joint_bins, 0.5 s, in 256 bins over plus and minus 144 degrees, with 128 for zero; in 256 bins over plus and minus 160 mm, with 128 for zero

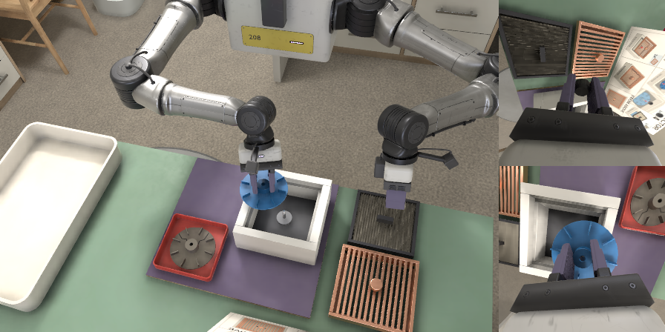R joints 90 10 -88 97 -117 81 69, 543 84 153, 46 17 -87, 34 -94 0, 29. L joints 82 66 -71 112 -110 90 134, 531 380 188, 39 12 -91, 92 0 39, 23. Torso joints 295. Base. Camera 1107 296 1062, -54 -23 -81, -29 95 -8

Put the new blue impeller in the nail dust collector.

127 121 127 119 127 126 126 0 128 128 128 128 128 128 128 0 128 128 128 128
